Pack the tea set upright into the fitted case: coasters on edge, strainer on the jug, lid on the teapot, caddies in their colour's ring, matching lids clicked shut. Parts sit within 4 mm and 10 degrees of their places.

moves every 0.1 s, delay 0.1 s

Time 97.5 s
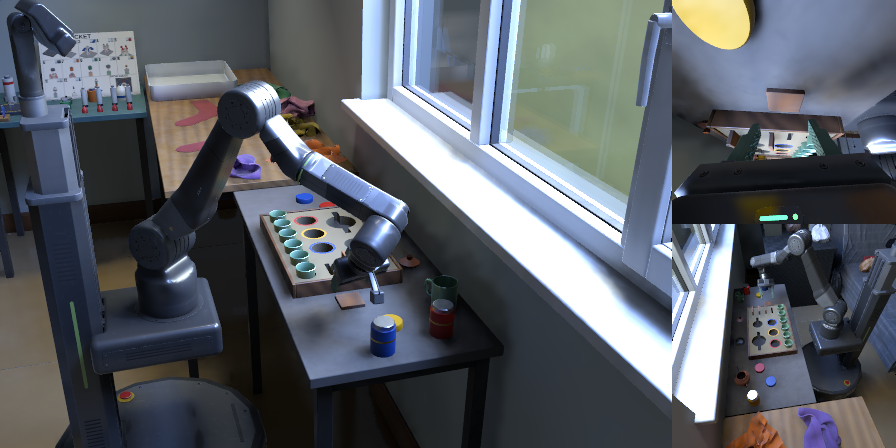C525 R513702601480571567406505467068e463607605

R500507497502503504500
R499502500500501501500
hold
hold
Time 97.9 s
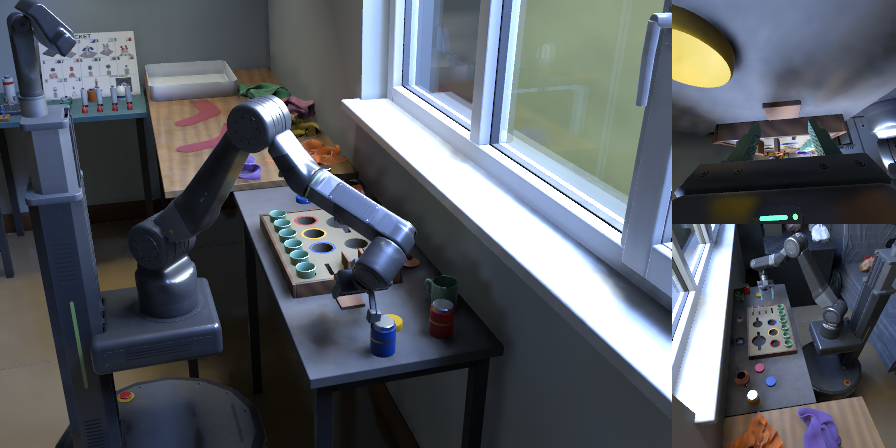C525 R513705599479567571404500471068e465609603

hold
R500506500
R500513501
R500514501
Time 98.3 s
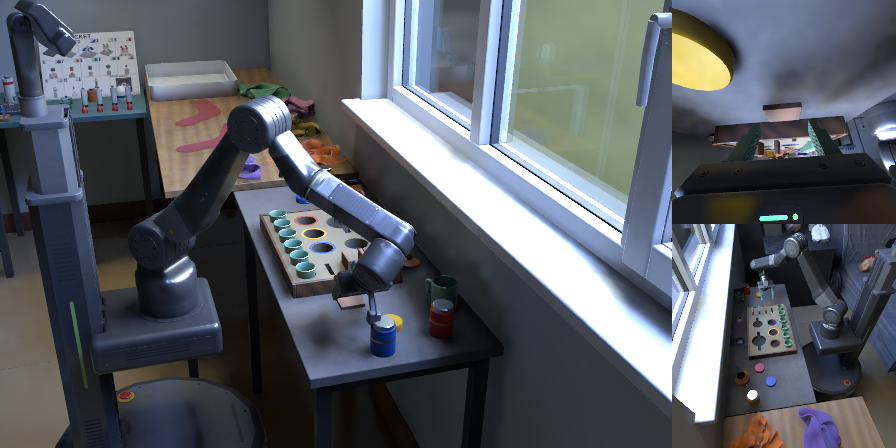C525 R513708599479567571404500471068e466611603

R499511501500500500477
R499507500
R499503500
hold
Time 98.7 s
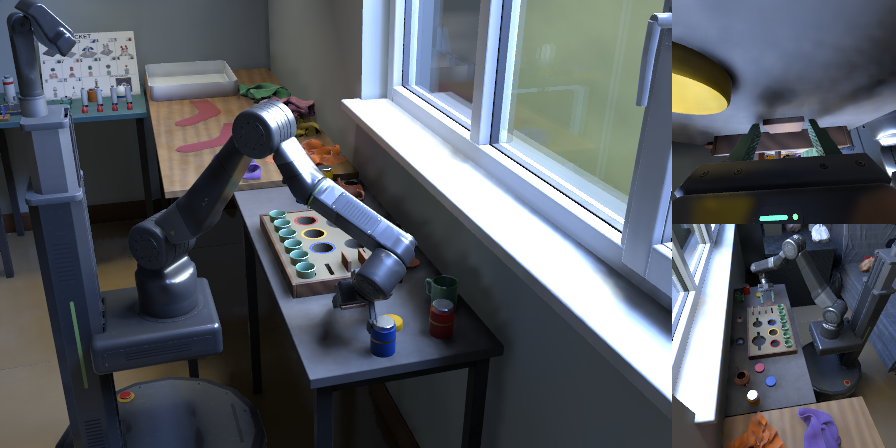C525 R513711599479567571404500471068e468612602

hold
hold
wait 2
R499489501
R499479501499498498500
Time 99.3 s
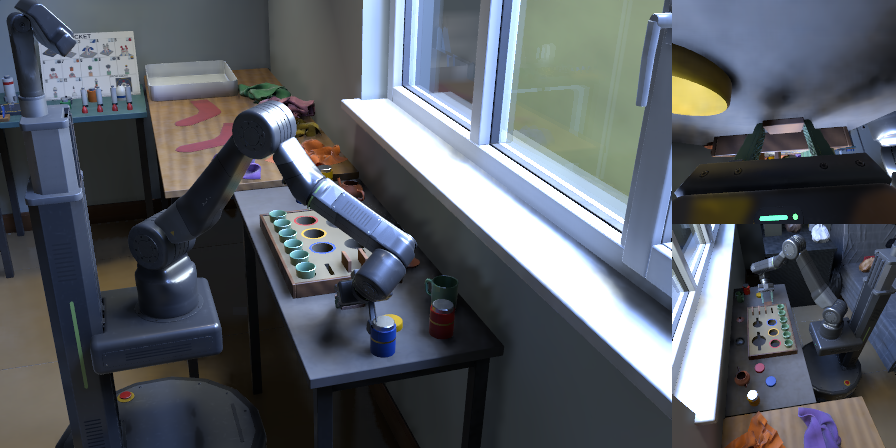C525 R513711600479567571404500471055e467612602

R498472502496492491500
R497469504493485483500
R495472506490482480500
R494478507489481479500
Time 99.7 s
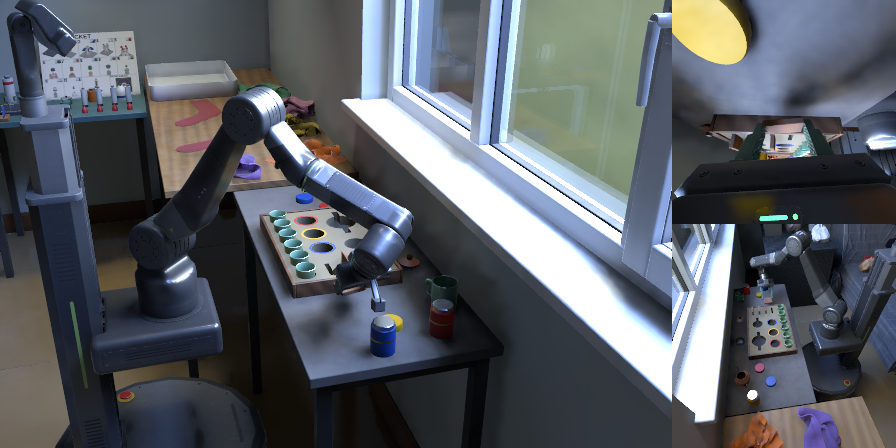C525 R512699601481576562411514456055e457602610

R495482509490480479500
R494484511490481479500
R493487514489481479500
R492488515489481479500
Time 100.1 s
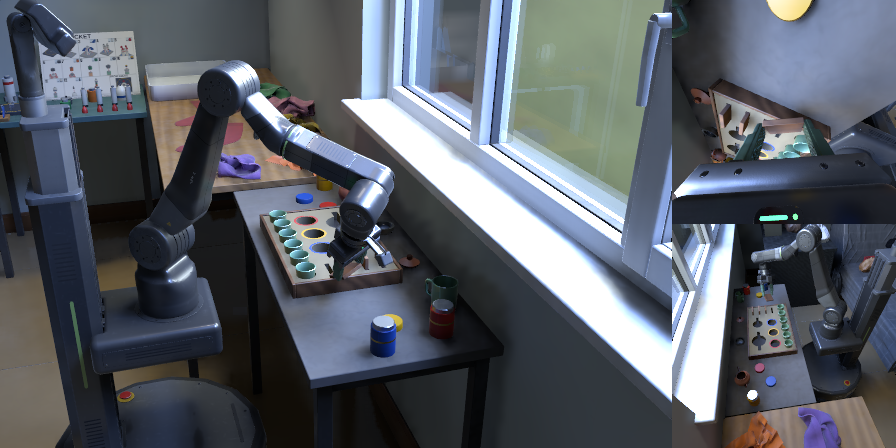C525 R510692605492589545435530430055e443592621

R492490516490481479500
R492492517490481479500
R492494518489481479500
R491495519489480479500
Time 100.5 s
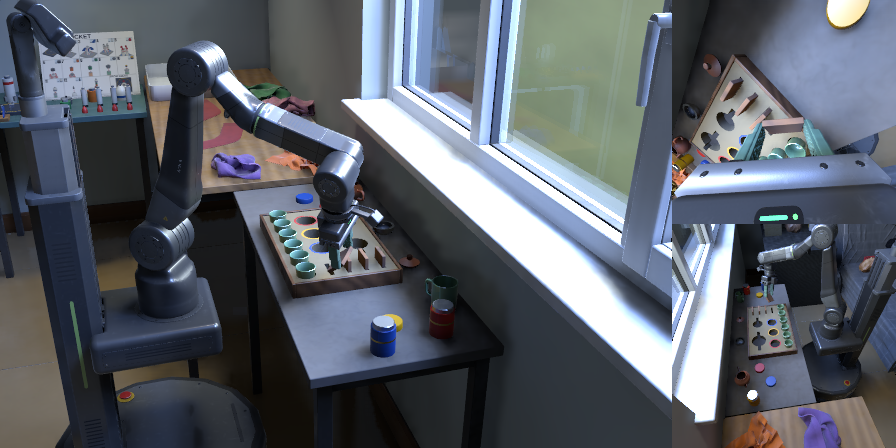C525 R507688612511595531470533410055e425585629

R491497519490480479500
R492499519490481479500
R492502520490481479500
R492504519491482480500
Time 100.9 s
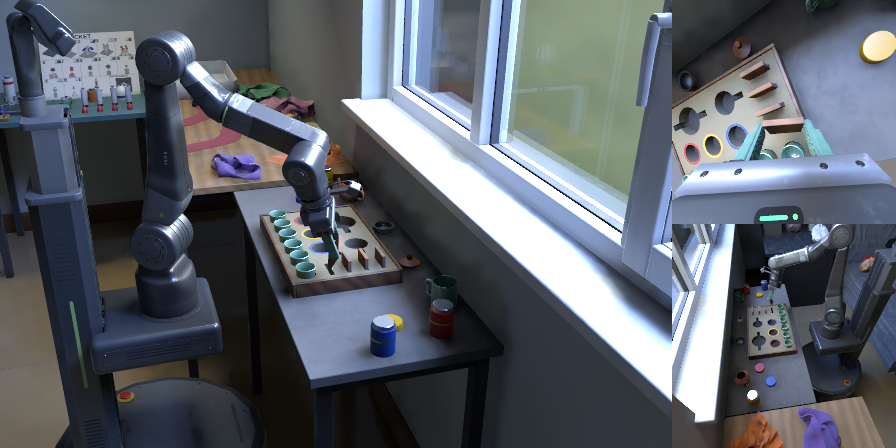C525 R503687620534591523508521403055e409582634

R494507514494488486500
R496509509496493492500
R498506505
hold
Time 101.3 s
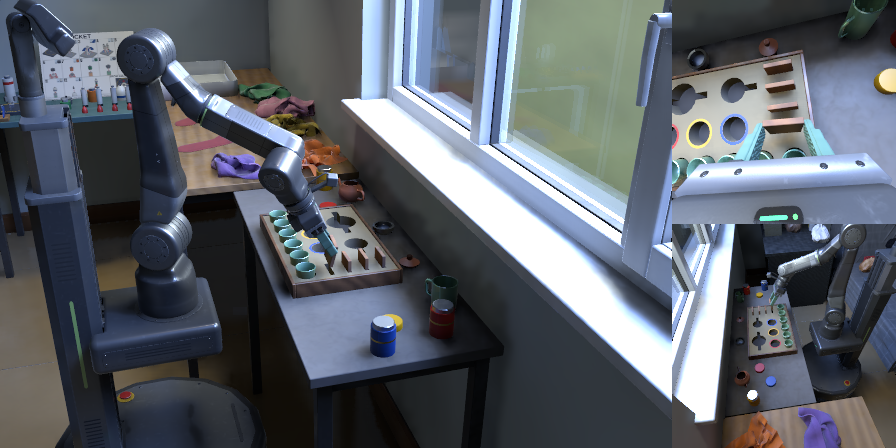C525 R501691626547586522527509404055e404582635

hold
R500500500
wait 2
R500505500
R500510500
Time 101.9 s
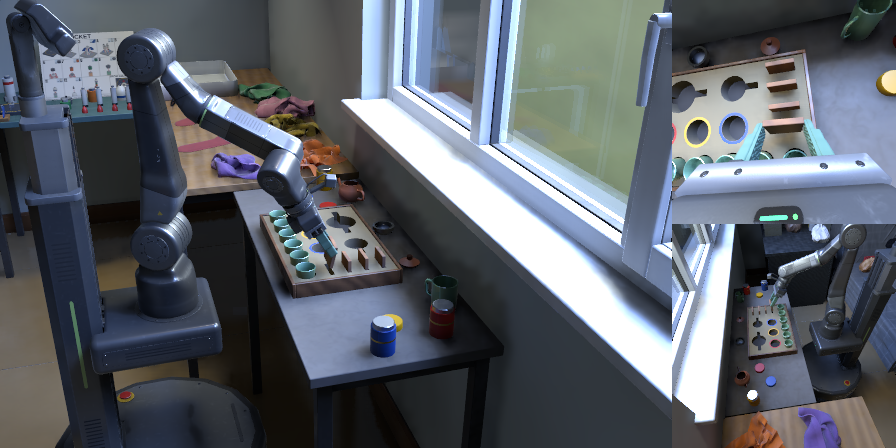C525 R501691626547586522527510404055e405582635

R501510500
R501507499
R501505499500499498500
R501504499499499496500
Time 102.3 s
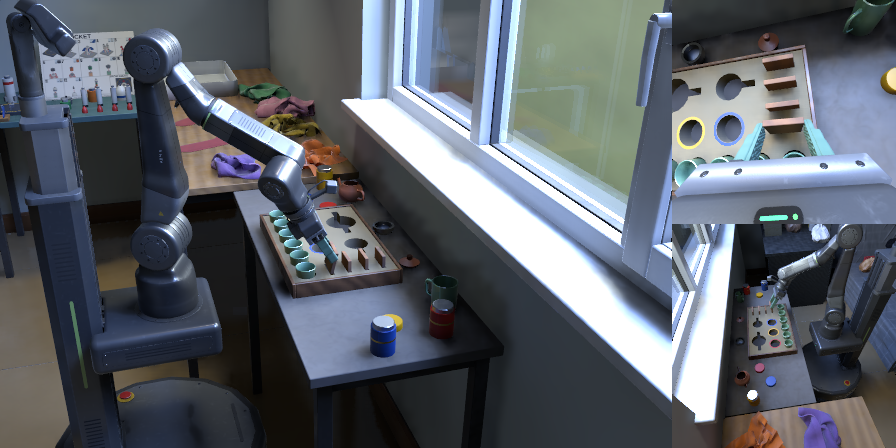C525 R501695625547585522527510404055e408582635

R498504500498500491500
R495506501498500486500
R494510501498500487500
R495512501498500491500
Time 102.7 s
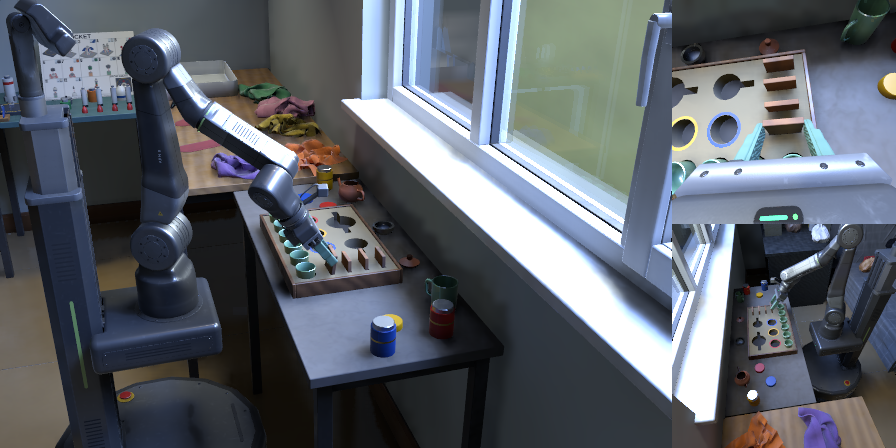C525 R500698625560578520529503404055e406582635

R497510501498500495500
R499507500
R499504500
hold
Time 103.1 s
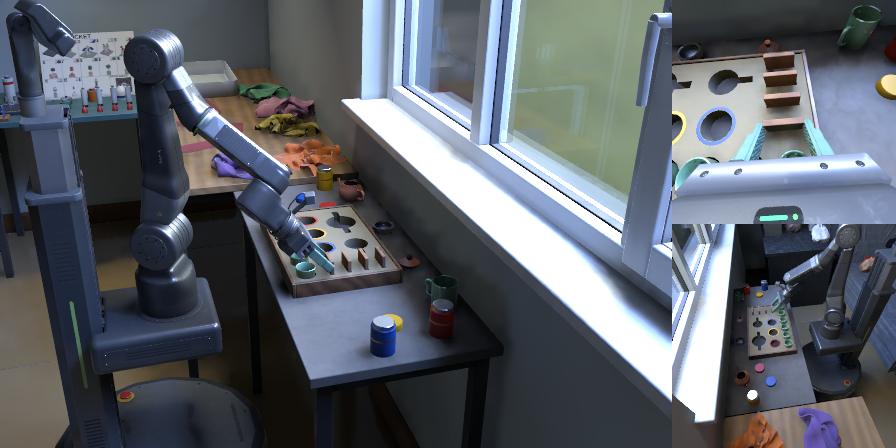C525 R499702626565574518528499404055e409582634

hold
R499500500500500501510
hold
hold
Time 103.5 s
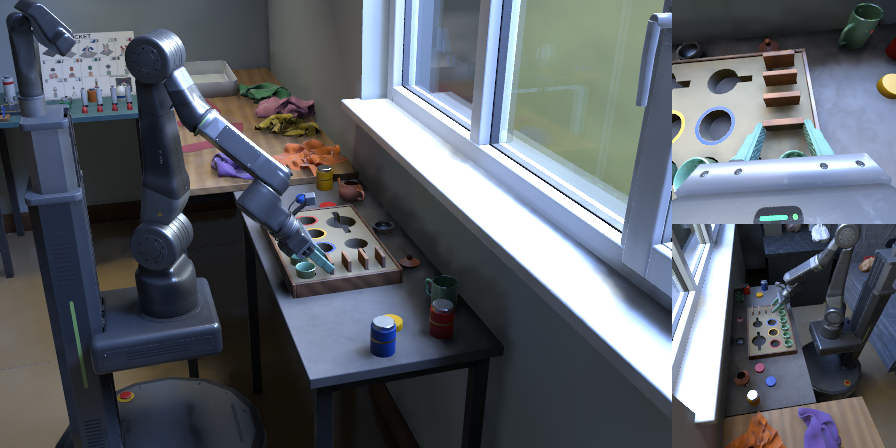C525 R499702626565574519528499404058e409582634

hold
hold
hold
R500492501
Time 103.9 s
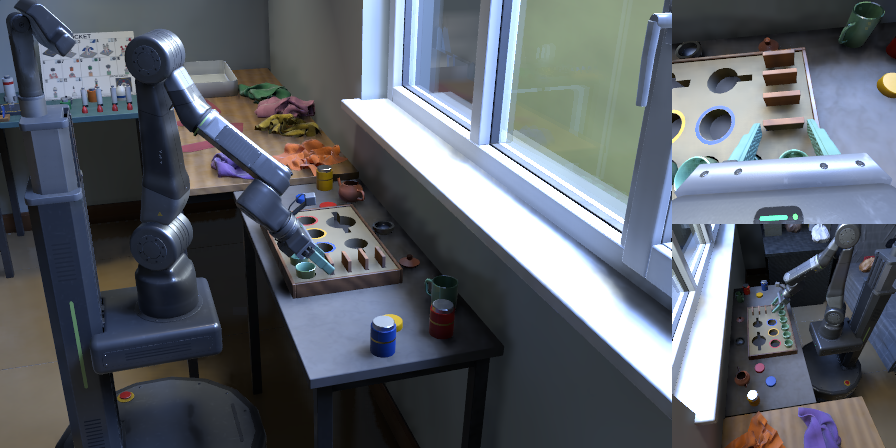C525 R499702626564574519528499404065e409582634

R501481500
R504468499500501500500
R510460496500503501500
R523465490500506503500
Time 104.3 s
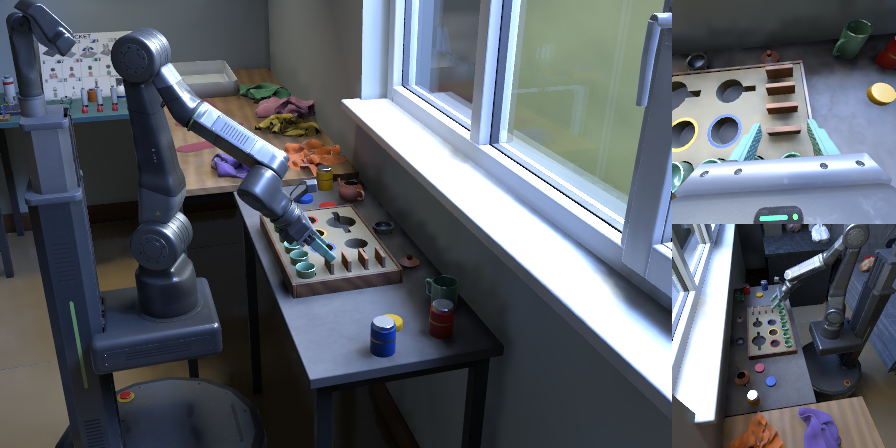C525 R501689625564575518527500404065e398582636

R535476484500510506507
R542487481500512507500
R544493480500512507500
R545497480500512506500
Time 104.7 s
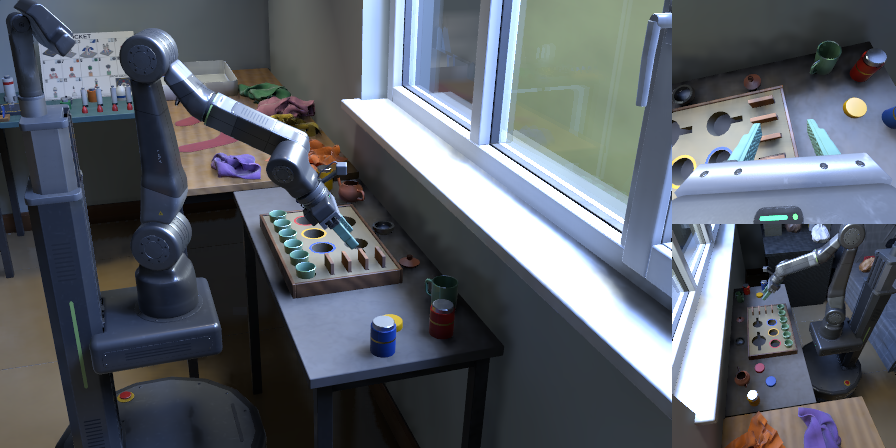C525 R518682617558581508511502401072e410583635

R545500480500512506500
R544503480500512506500
R543505480500512507500
R543507481500512507500
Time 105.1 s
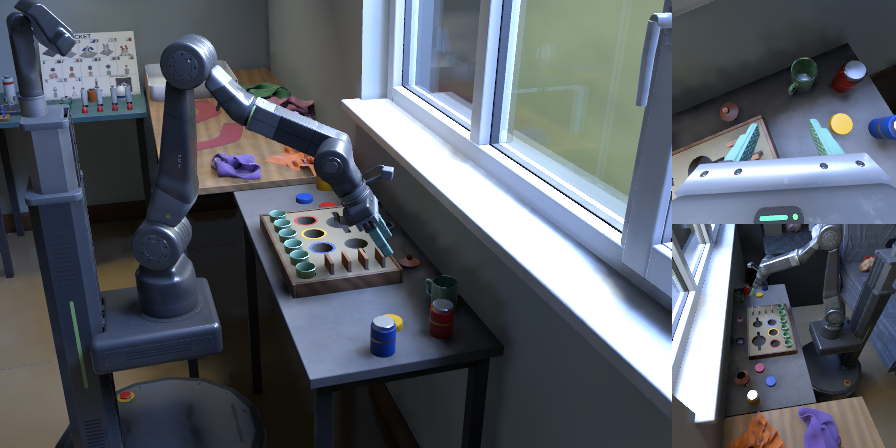C525 R538683608549587498493502400072e432587633

R542509481500512506500
R541513481500512506500
R537515483500511506500
R526514488500507504500
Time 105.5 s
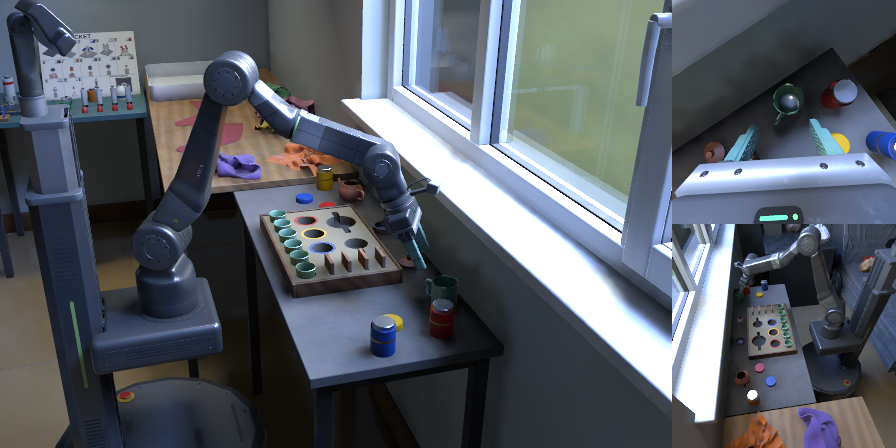C525 R557689601539592490475500403072e453596630

R514510494500503501500
R505505498
hold
hold
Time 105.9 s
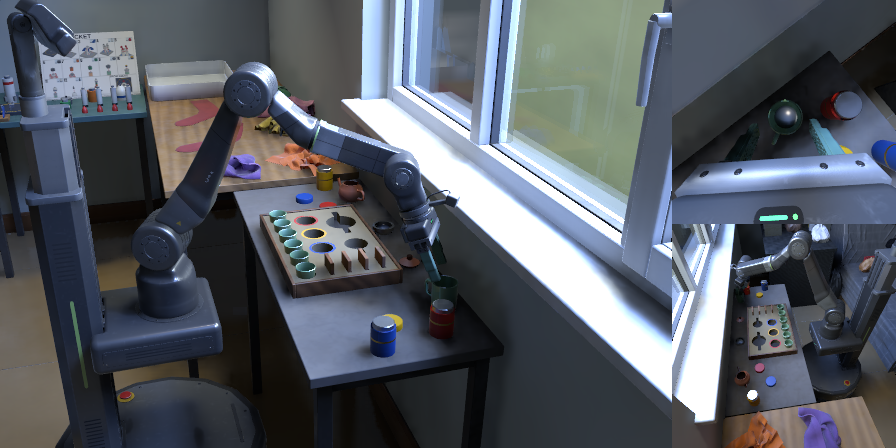C525 R561692599538592489472500404072e459599629

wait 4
R499498501
hold
hold
hold
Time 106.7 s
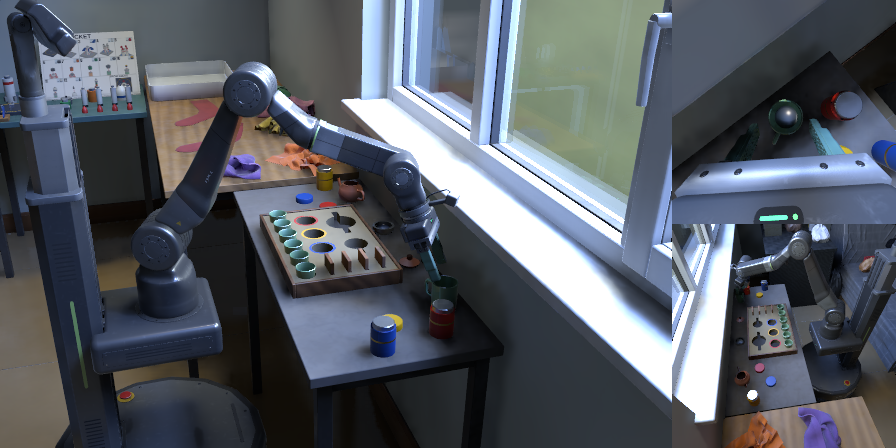C525 R561692599538592489472500404072e458599630

R502507498
R505516496499499500500
R507521496
R507520498
R505515499
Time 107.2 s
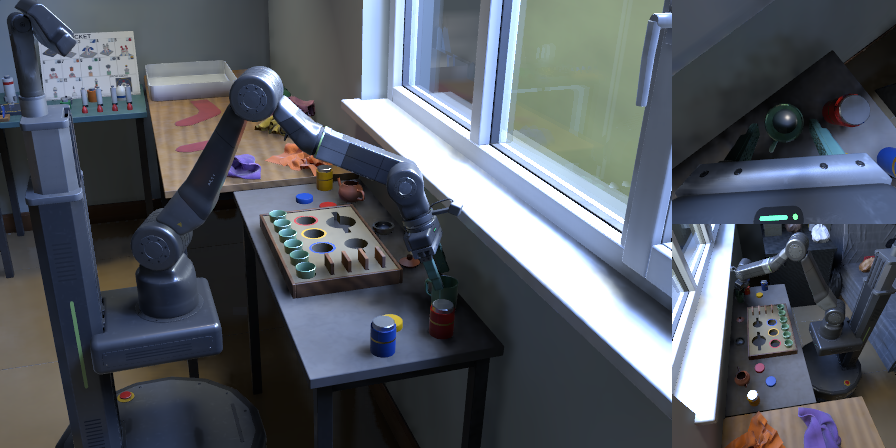C525 R564699597538592489473499404072e464603629

R503509499500500500474
R501503500
R500501500
hold
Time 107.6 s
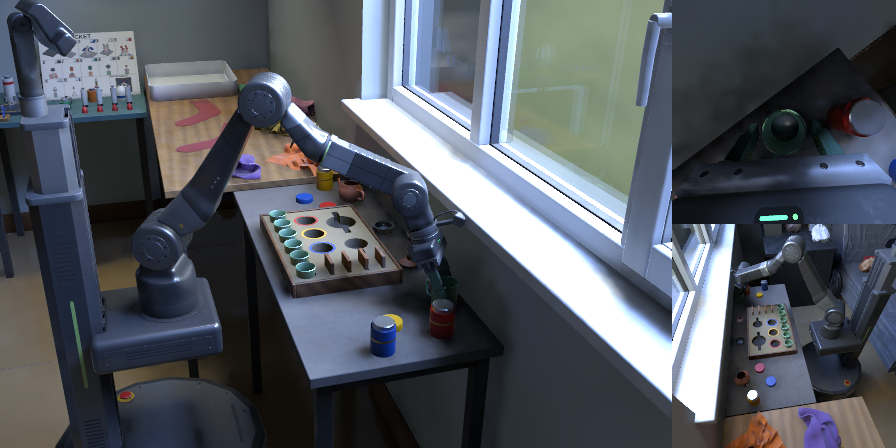C525 R565703597538592489473499404056e466604628

hold
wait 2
R495492502500499500500
R491483505500497500500
R485474514500487500500
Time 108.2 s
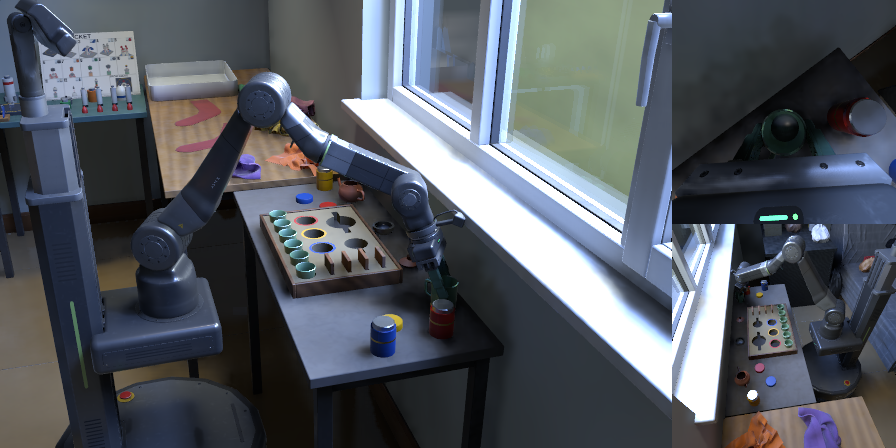C525 R564701597537592490474500403056e463602629

R481473522500476500500
R480476525500471500500
R481483526500469500500
R481487527500469500500
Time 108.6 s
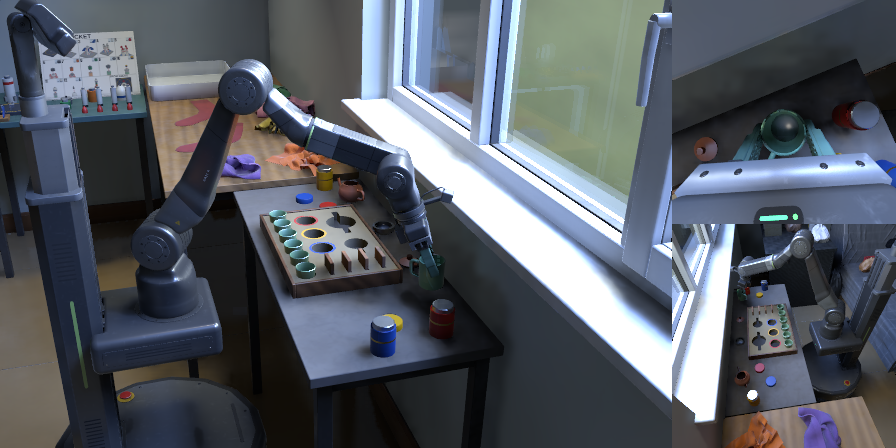C525 R556691607539592503510499400056e453596630

R481488527500469500500
R480489527500469500500
R480490528500469501500
R480491528500469501500
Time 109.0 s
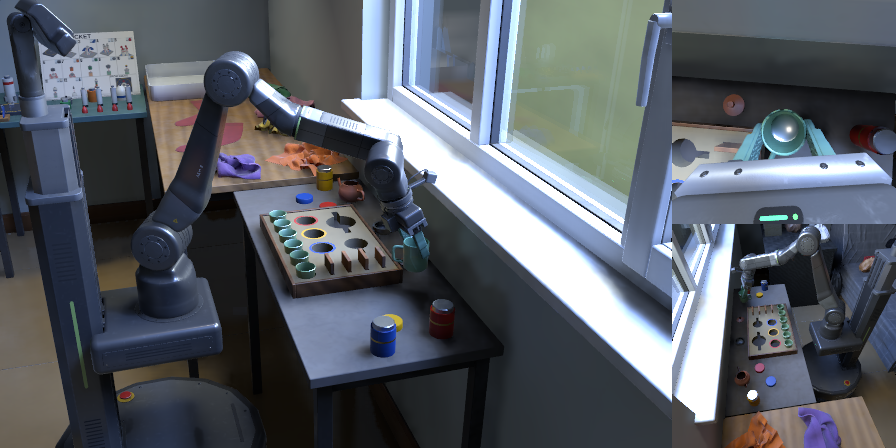C525 R548686618533592520554499416056e447593631

R480492528500469500500
R480494528500469500500
R479495528500469500500
R479495527500469500500
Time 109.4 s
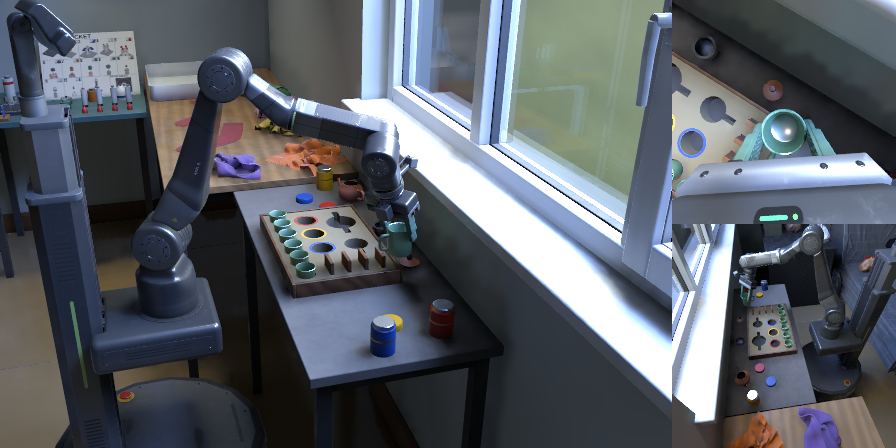C525 R539684631520592533587499450056e445591633

R479496527500470501500
R479497527500470501500
R479499527500469500500
R480500527501469500500
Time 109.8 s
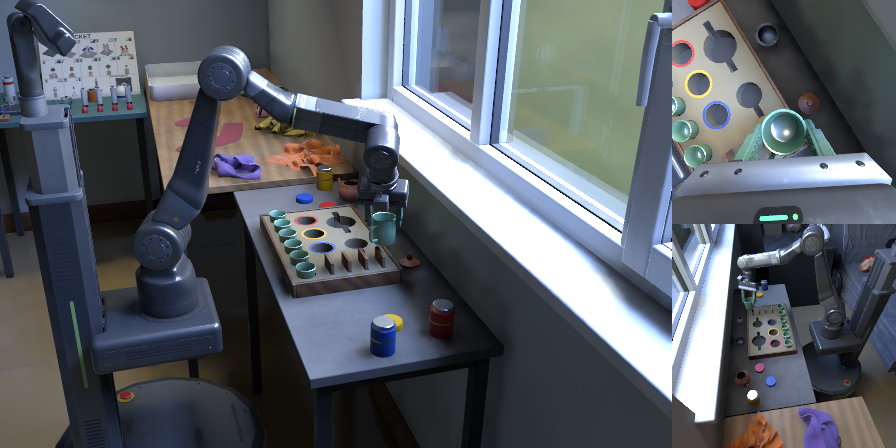C525 R530682642502593538600500494056e444591636

R480501526500469500500
R480503525500469500500
R480506524500470501500
R482511523500470501500
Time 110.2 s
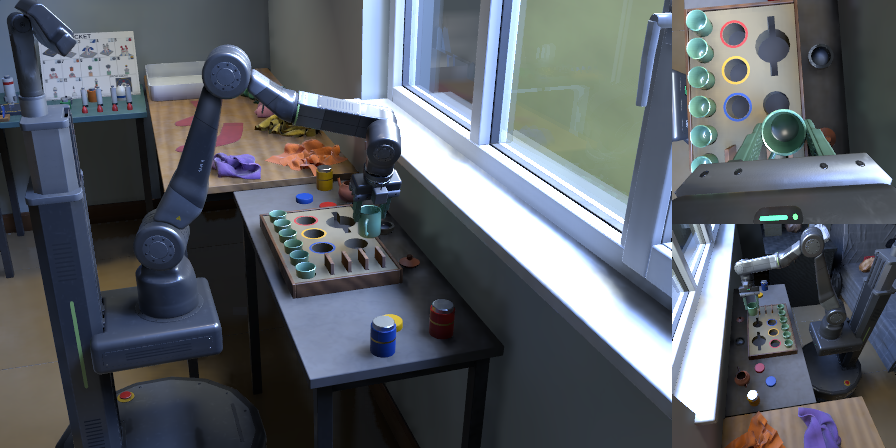C525 R522684654484592535591500541056e446592641

R484515520500472500500
R489516513500480500500
R493514505500489500500
R497508501
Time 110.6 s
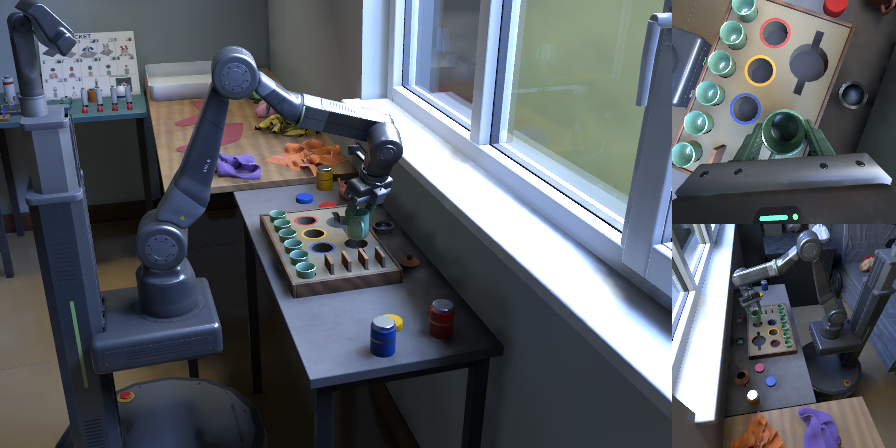C525 R516691661473592527571501571056e449594645

R499502500501499500500
hold
hold
hold
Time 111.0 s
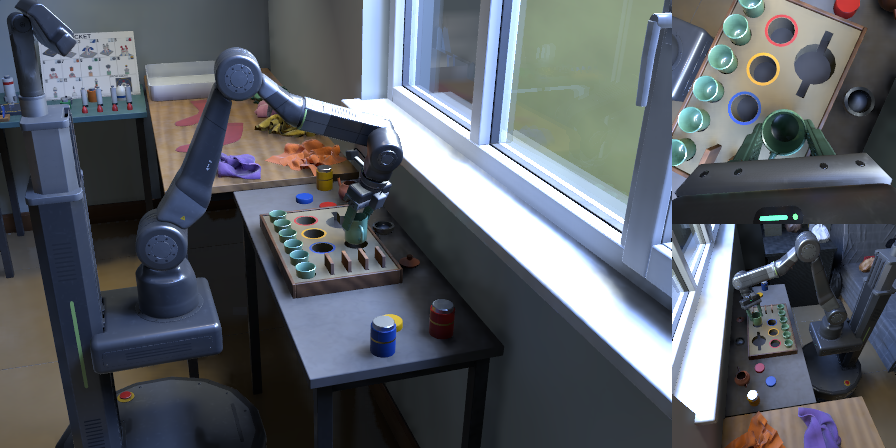C525 R516692661472592527569500572056e450594645

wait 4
R500501499
R500504499499501499500
R500507500
R499509500
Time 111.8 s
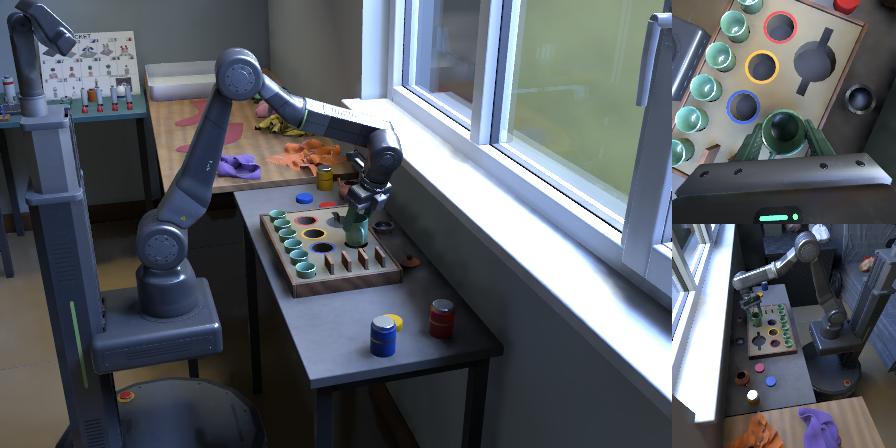C525 R516694661473593526570500571056e450594645

R499512500
R499513500
R500511500
R499508500
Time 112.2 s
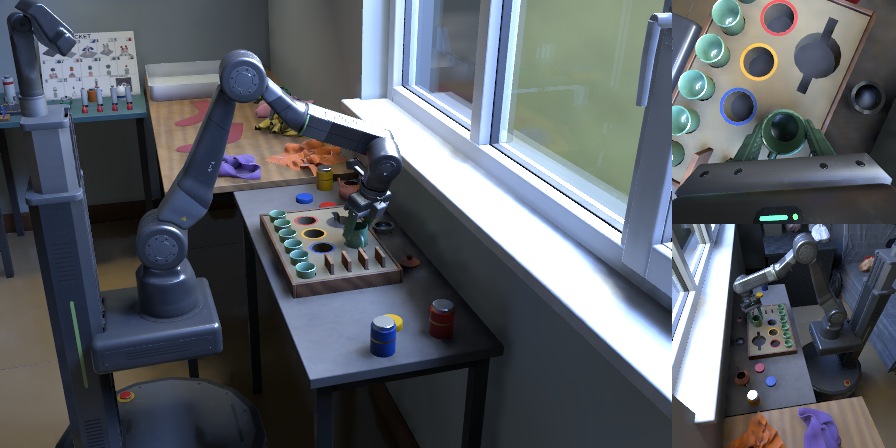C525 R516700661473593526570500571056e453596646

hold
R499500500
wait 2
R500500500500500500511
hold
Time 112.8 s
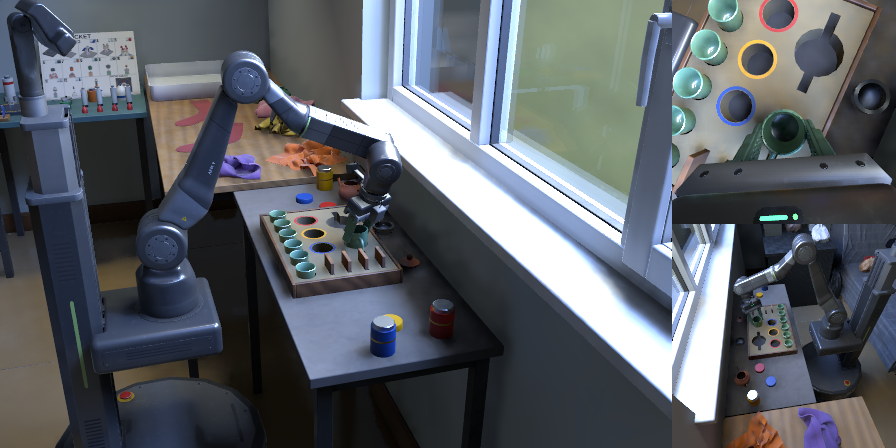C525 R516701661472592526570500571056e453596646

hold
R499500500
hold
hold
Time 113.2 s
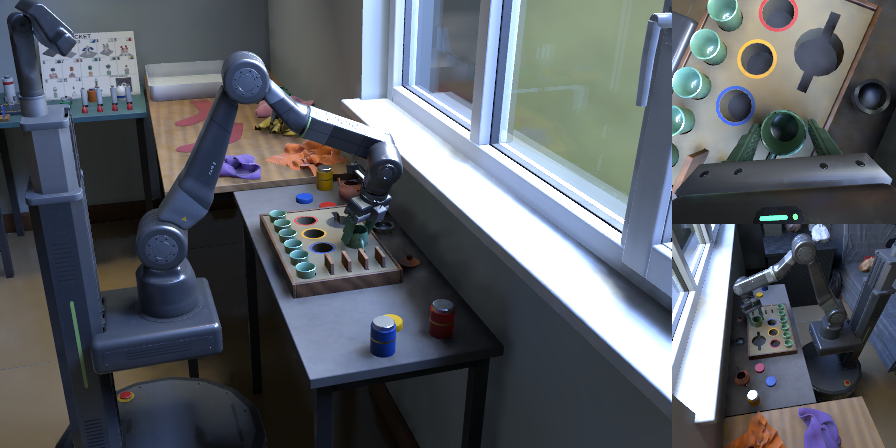C525 R516701661473592526570500571067e453596646

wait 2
R499490500
R499479500500501500500
R500465501500507500500
R502456504499515500507
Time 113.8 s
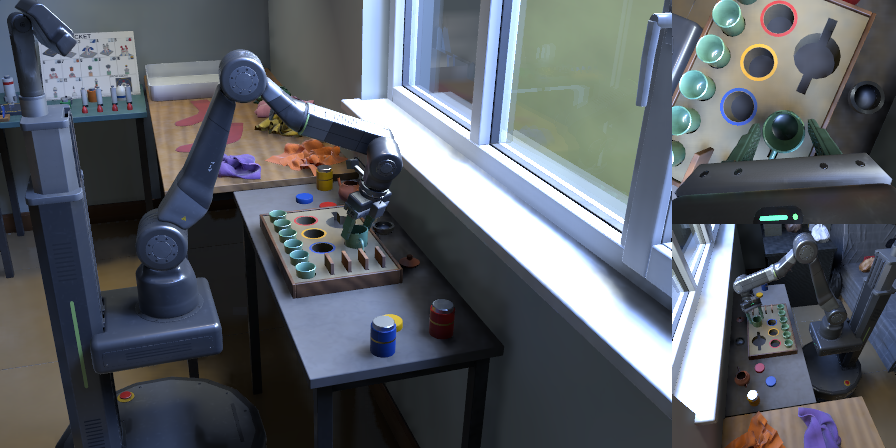C525 R516695661473593527571501570067e449594645

R505457509499522500500
R508466515499527500500
R512481523498530500500
R514494528498530500500
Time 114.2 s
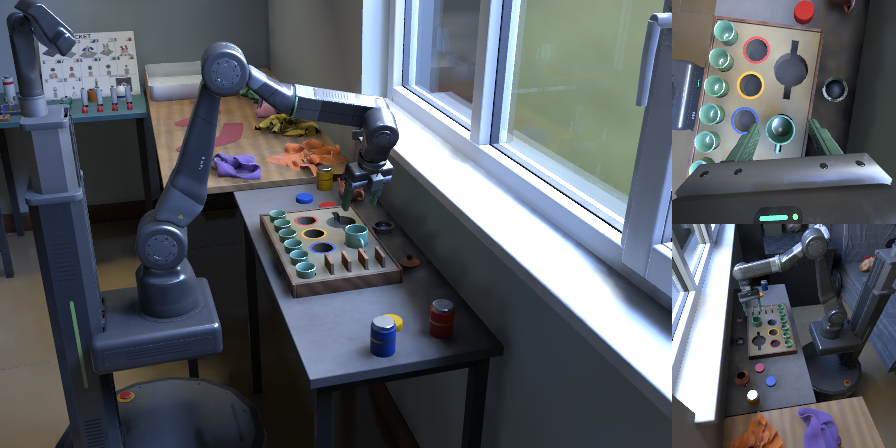C525 R519678666484593533591501540074e441590644

R515507529498530500500
R514515528498530499500
R514520526498530499500
R513523523499530500500
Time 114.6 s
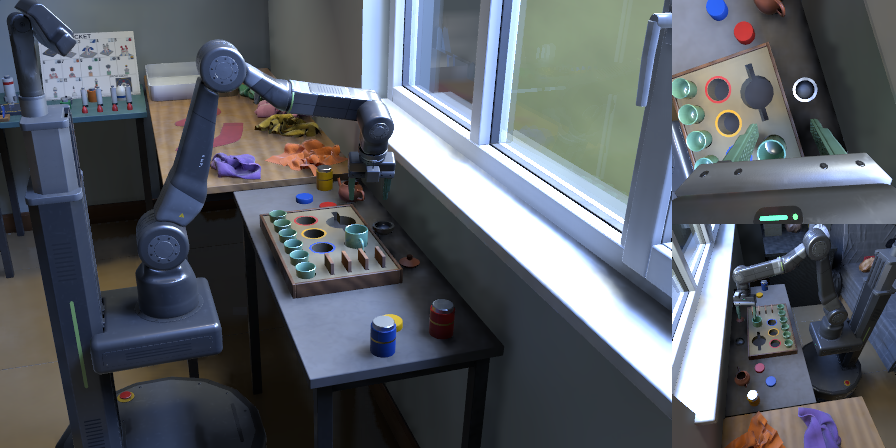C525 R526682679500594533600502496074e441591649

R513525521499530500500
R511526520498530499500
R511526519498530499500
R510526516499528500500
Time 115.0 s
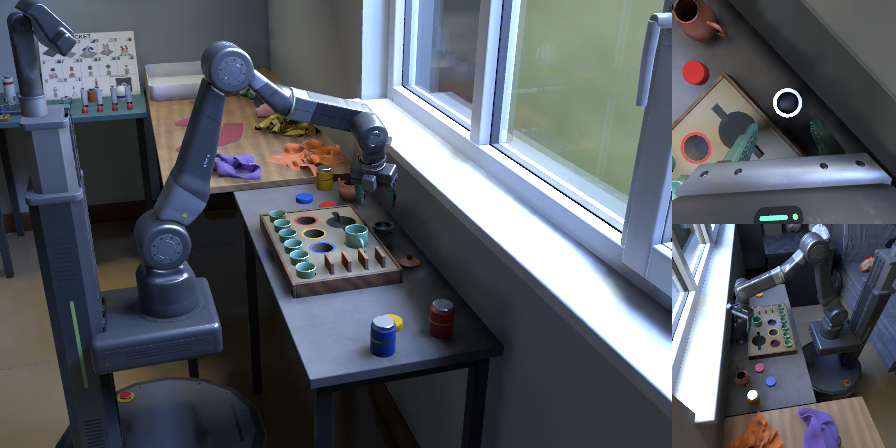C525 R531694688514595527588501452074e444593655

R507521512499520500500
R504515507499510500500
R502507503500504499500
hold
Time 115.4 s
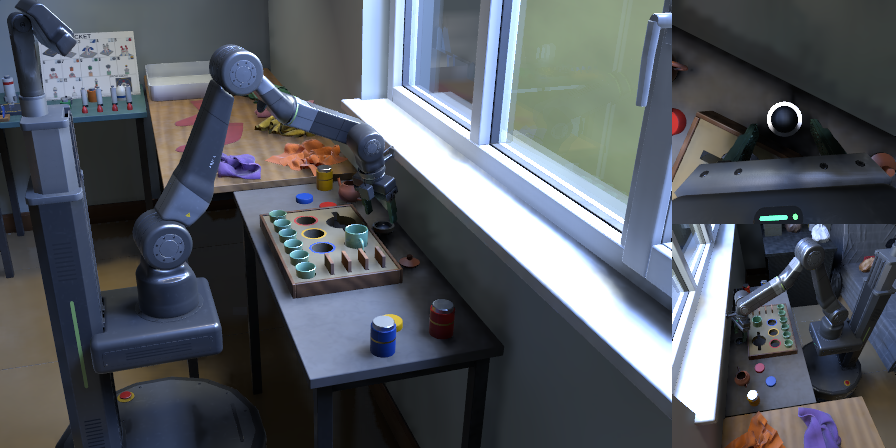C525 R534702693520596521573500432074e447596660

R499499500
hold
hold
hold
R501507500
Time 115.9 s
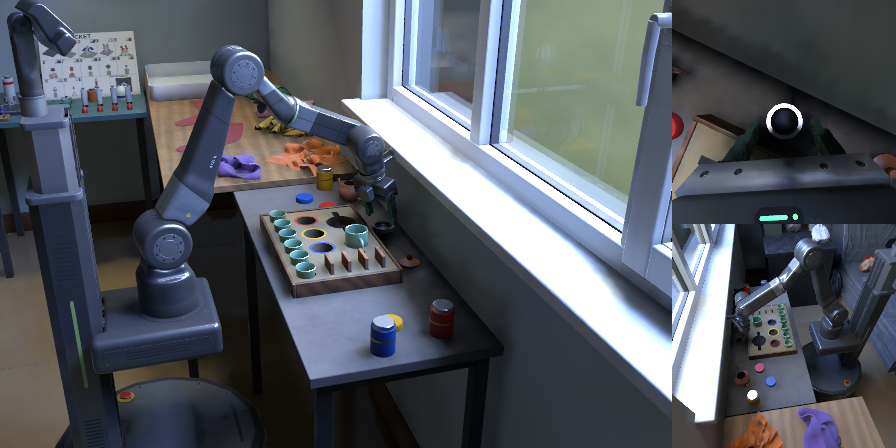C525 R534703693521595521573500431074e447596660

R502514501500500501500
R502515502
R502512503500500500472
R501507502
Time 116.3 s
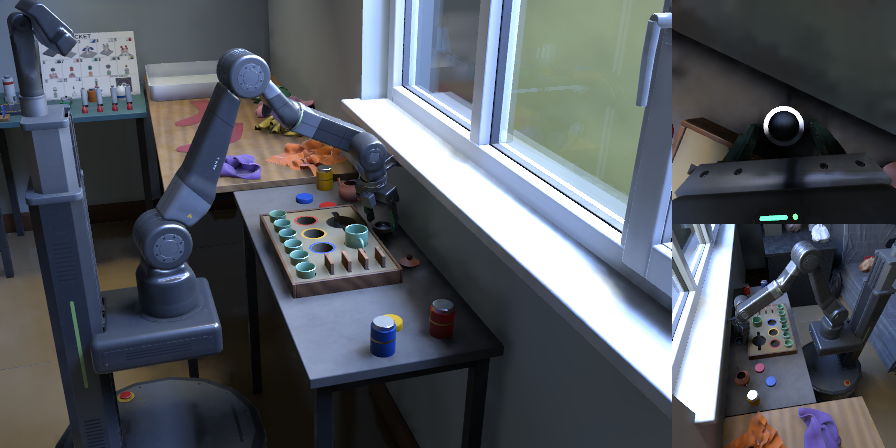C525 R536709694520596521573500431074e451598662

R500503500
hold
hold
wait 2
R497491498
